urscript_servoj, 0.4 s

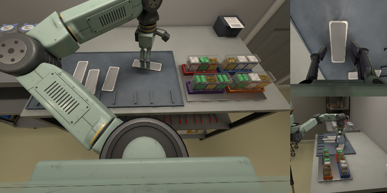R joints -57 104 75 114 71 97 44, 649 -19 49, 0 0 -100, -97 24 0, 68. Torso joints 571. Base. Head -1 60. Camera 223 -1 433, 50 -1 -87, -2 -100 0
servoj([-0.9993, 1.8200, 1.3075, 1.9910, 1.2337, 1.6972, 0.7614])
rq_move(111)
set_torso([0.571])
set_base([0.000, 0.000, 0.0000])
set_head([-0.0190, 1.0457])

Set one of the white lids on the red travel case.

servoj([-0.9984, 1.7972, 1.3500, 2.0124, 1.2739, 1.6722, 0.7548])
